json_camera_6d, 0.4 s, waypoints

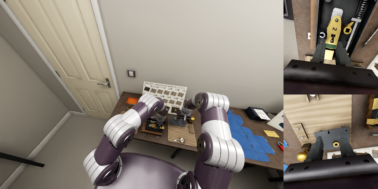R 328 227 804, 0 70 71, -98 -14 14, 42. L 144 276 828, -1 71 71, 20 -69 69, 29. Base. Camera 1749, 0 -71 -70
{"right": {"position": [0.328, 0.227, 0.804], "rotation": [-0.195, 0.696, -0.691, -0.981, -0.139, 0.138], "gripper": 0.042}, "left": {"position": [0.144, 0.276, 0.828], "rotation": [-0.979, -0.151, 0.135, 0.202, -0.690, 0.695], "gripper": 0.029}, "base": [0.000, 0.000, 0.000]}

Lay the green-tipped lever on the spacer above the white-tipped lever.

{"right": {"position": [0.328, 0.227, 0.804], "rotation": [-0.195, 0.696, -0.691, -0.981, -0.138, 0.138], "gripper": 0.042}, "left": {"position": [0.144, 0.277, 0.829], "rotation": [-0.979, -0.151, 0.135, 0.202, -0.691, 0.694], "gripper": 0.020}, "base": [0.000, 0.000, 0.000]}
